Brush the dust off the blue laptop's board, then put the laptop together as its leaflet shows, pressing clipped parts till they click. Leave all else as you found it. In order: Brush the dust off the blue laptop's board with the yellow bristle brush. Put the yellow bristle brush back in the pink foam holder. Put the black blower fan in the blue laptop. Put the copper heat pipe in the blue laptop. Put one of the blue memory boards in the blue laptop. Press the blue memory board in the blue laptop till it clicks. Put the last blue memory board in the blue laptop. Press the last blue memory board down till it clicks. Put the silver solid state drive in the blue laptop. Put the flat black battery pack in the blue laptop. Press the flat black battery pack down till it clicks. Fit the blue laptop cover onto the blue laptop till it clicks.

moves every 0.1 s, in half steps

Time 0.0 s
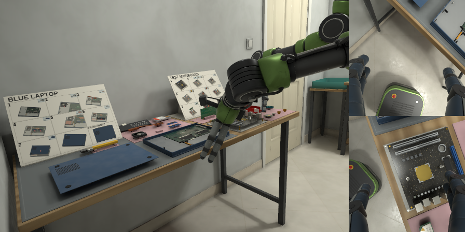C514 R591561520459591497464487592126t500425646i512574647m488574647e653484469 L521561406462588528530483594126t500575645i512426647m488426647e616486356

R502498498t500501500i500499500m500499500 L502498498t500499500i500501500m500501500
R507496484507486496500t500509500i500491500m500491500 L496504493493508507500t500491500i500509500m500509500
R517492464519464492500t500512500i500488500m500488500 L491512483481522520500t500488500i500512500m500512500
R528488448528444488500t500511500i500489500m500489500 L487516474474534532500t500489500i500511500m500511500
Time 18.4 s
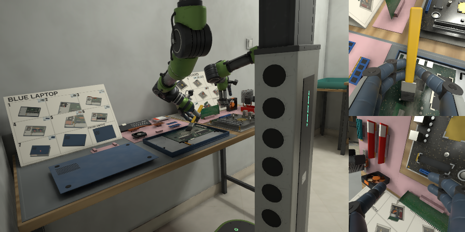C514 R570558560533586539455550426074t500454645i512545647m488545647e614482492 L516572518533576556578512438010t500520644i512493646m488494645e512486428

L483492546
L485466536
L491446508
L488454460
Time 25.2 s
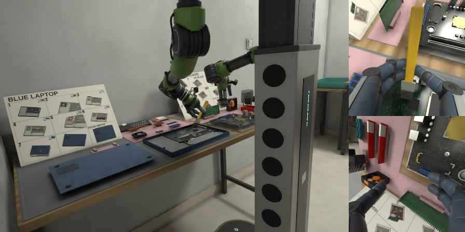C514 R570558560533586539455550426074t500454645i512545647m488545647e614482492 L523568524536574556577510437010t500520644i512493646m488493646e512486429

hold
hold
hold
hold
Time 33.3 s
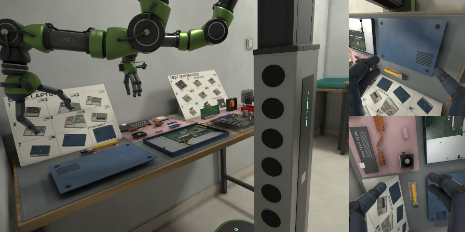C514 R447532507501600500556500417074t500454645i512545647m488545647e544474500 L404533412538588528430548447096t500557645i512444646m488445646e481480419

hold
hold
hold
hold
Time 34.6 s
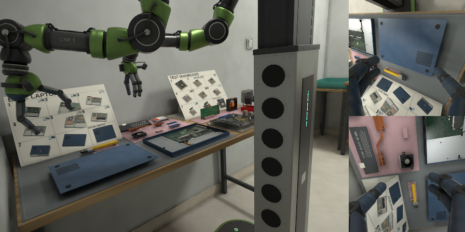C514 R448532507500600500556500417074t500454645i512545647m488545647e544475500 L404534412538588528430548447096t500557645i512444646m488445646e481481419

R504544501e498546500 L504544499e498546500
R504558501e498552500 L504558499e498552500
R502564502e498552500 L502564500e498554500
R502560500e498552498 L502558500e498554500
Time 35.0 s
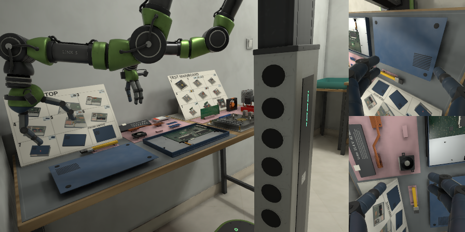C514 R448542508500600500556500417074t500454645i512545647m488545647e544483500 L404543412538588528430548447096t500557645i512444646m488445646e481489419

R502554500e498552498 L502554502e498554500
R502552500e498552498 L502552502e498554500
R504552499e498552500 L504552501e498554500
R504552499e498552500 L504552499e498552500
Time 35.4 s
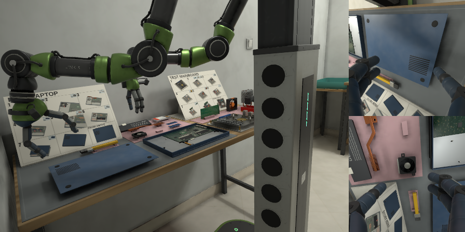C514 R448551508500600500556500417074t500454645i512545647m488545647e544493500 L404553412538588528430548447096t500557645i512444646m488445646e481498419

R504550499e498552500 L504550499e498552500
R502546500e498552500 L502544500e498552500
R502534500e498548500 L502534500e498548500
R502518500
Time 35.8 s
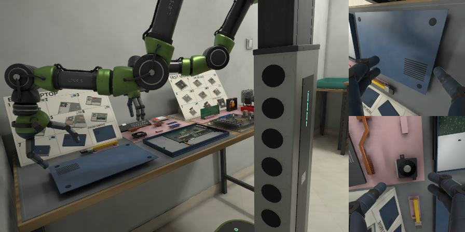C514 R448560507500600500556500417074t500454645i512545647m488545647e544502500 L404561412538588528430548447096t500557645i512444646m488445646e481508419

hold
hold
R504500501
hold
hold
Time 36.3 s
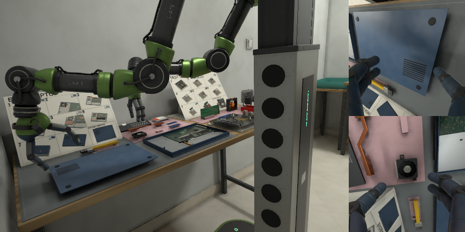C514 R448560507500600500556500417074t500454645i512545647m488545647e544503500 L404562412538588528430548447096t500557645i512444646m488445646e481509419

R502526502
R502550502
R502554502
R502540502
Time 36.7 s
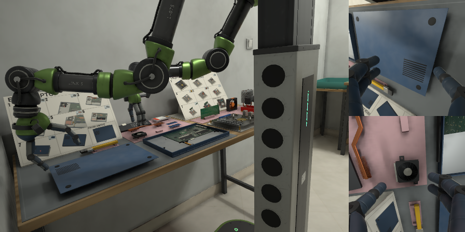C514 R448567508501600500556500417074t500454645i512545647m488545647e543503500 L404562412538588528430548447096t500557645i512444646m488445646e481509419

R502520500
R504508499500500502500
R504500499
hold
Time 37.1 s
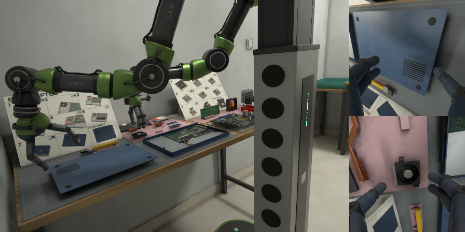C514 R448570508500600500556500417074t500454645i512545647m488545647e543503500 L404562412538588528430548447096t500557645i512444646m488445646e481509419

hold
R504530501500502500500
R505558503
R505566503
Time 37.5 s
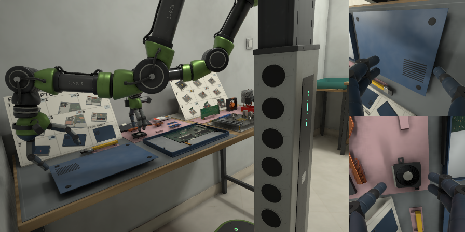C514 R448574508500600500555500417074t500454645i512545647m488545647e543503500 L404562412538588528430548447096t500557645i512444646m488445646e481509419

R503548504
R502526502
hold
hold
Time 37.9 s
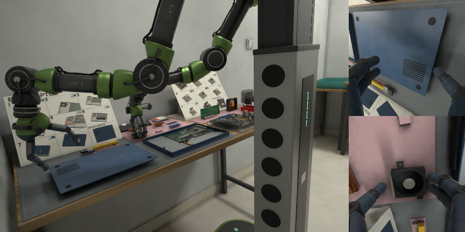C514 R448580508500600500555500416074t500454645i512545647m488545647e541502500 L404562412538588528430548447096t500557645i512444646m488445646e481509419

hold
Rt500504500i500496500m500496500
Rt500505500i500495500m500495500
Rt500505500i500495500m500495500
Rt500505500i500495500m500495500
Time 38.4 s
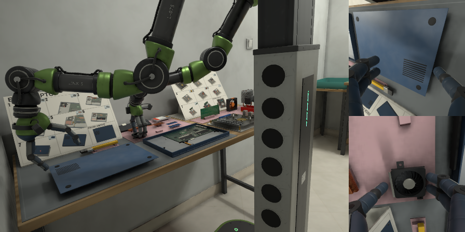C514 R448580508500600500555500416067t500458645i512542647m488542647e541502500 L404562412538588528430548447096t500557645i512444646m488445646e481509419

Rt500505500i500495500m500495500
Rt500505500i500495500m500495500
Rt500501500i500495500m500495500
Rt500504500i500498500m500498500
Rt500510498i500493499m500493499
Rt500517496i500489498m500489498
